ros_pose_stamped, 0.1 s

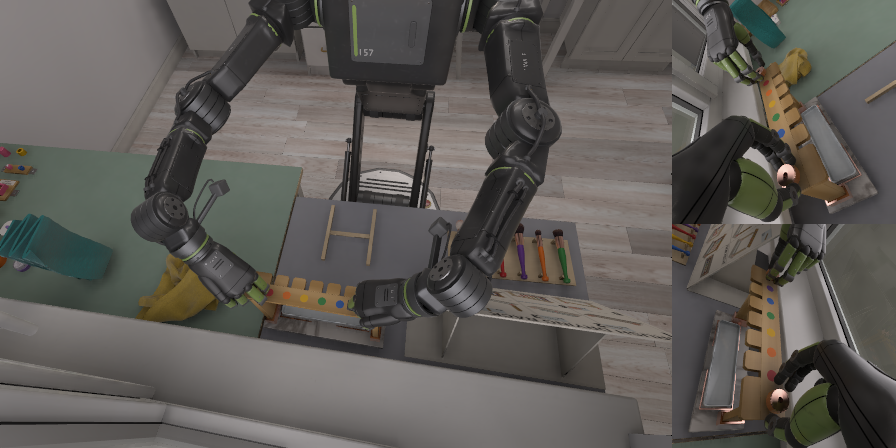R 634 -194 216, 0 0 -100, 42 91 1, 33, tips 15 23 125, 24 71 125, 6 71 125, -10 40 66, -21 39 60. L 631 56 214, 0 0 -100, -7 100 0, 19, tips 15 -30 124, 24 -63 125, 6 -65 125, -10 -42 56, -22 -41 51. Base. Camera 819 71 871, -46 -17 -87, -20 98 -8
right_pose: {position: {x: 0.6337, y: -0.1941, z: 0.2161}, orientation: {x: 0.215, y: 0.977, z: 0.002, w: 0.001}}
right_gripper: {position: 0.0331}
right_thumb: {thumb_x: 0.0150, thumb_y: 0.0229, thumb_z: 0.1246}
right_index: {index_x: 0.0238, index_y: 0.0710, index_z: 0.1253}
right_middle: {middle_x: 0.0059, middle_y: 0.0712, middle_z: 0.1253}
right_ring: {ring_x: -0.0096, ring_y: 0.0401, ring_z: 0.0657}
right_little: {little_x: -0.0210, little_y: 0.0394, little_z: 0.0599}
left_pose: {position: {x: 0.6312, y: 0.0556, z: 0.2143}, orientation: {x: 0.037, y: -0.999, z: 0.002, w: 0.000}}
left_gripper: {position: 0.0192}
left_thumb: {thumb_x: 0.0153, thumb_y: -0.0301, thumb_z: 0.1238}
left_index: {index_x: 0.0237, index_y: -0.0634, index_z: 0.1252}
left_middle: {middle_x: 0.0059, middle_y: -0.0652, middle_z: 0.1252}
left_ring: {ring_x: -0.0096, ring_y: -0.0421, ring_z: 0.0560}
left_little: {little_x: -0.0215, little_y: -0.0415, little_z: 0.0512}
base: {forward: 0.0000, left: 0.0000, turn_left: 0.000}

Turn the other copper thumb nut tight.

right_pose: {position: {x: 0.6347, y: -0.1940, z: 0.2162}, orientation: {x: 0.215, y: 0.977, z: 0.002, w: 0.001}}
right_gripper: {position: 0.0187}
right_thumb: {thumb_x: 0.0150, thumb_y: 0.0289, thumb_z: 0.1246}
right_index: {index_x: 0.0238, index_y: 0.0610, index_z: 0.1253}
right_middle: {middle_x: 0.0059, middle_y: 0.0612, middle_z: 0.1253}
right_ring: {ring_x: -0.0097, ring_y: 0.0400, ring_z: 0.0653}
right_little: {little_x: -0.0216, little_y: 0.0396, little_z: 0.0593}
left_pose: {position: {x: 0.6310, y: 0.0556, z: 0.2155}, orientation: {x: 0.039, y: -0.999, z: 0.002, w: 0.000}}
left_gripper: {position: 0.0051}
left_thumb: {thumb_x: 0.0154, thumb_y: -0.0331, thumb_z: 0.1233}
left_index: {index_x: 0.0237, index_y: -0.0615, index_z: 0.1247}
left_middle: {middle_x: 0.0059, middle_y: -0.0632, middle_z: 0.1247}
left_ring: {ring_x: -0.0097, ring_y: -0.0423, ring_z: 0.0556}
left_little: {little_x: -0.0212, little_y: -0.0415, little_z: 0.0512}
